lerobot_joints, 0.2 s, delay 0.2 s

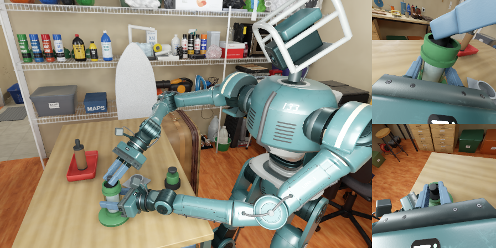R joints 65 55 -72 108 -145 52 53, 599 -214 152, 80 17 -58, 21 -98 0, 23. L joints 48 -10 -62 49 -140 7 -2, 607 -225 71, 62 -76 -20, -78 -63 0, 55. Torso joints 432. Base. Camera 745 405 628, -53 -74 -42, -82 57 2
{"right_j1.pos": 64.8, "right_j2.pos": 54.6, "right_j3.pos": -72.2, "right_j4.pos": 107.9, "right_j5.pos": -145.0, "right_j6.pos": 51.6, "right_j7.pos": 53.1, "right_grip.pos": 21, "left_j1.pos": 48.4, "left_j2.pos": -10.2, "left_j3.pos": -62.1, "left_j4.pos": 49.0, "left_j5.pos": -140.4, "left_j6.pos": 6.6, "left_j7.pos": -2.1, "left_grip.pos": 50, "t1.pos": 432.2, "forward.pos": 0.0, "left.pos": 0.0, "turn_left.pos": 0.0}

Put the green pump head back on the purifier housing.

{"right_j1.pos": 65.9, "right_j2.pos": 54.7, "right_j3.pos": -71.7, "right_j4.pos": 108.1, "right_j5.pos": -143.4, "right_j6.pos": 52.5, "right_j7.pos": 52.2, "right_grip.pos": 21, "left_j1.pos": 48.7, "left_j2.pos": -10.3, "left_j3.pos": -62.6, "left_j4.pos": 48.0, "left_j5.pos": -139.9, "left_j6.pos": 6.3, "left_j7.pos": -2.0, "left_grip.pos": 41, "t1.pos": 432.0, "forward.pos": -0.1, "left.pos": -0.1, "turn_left.pos": 0.0}
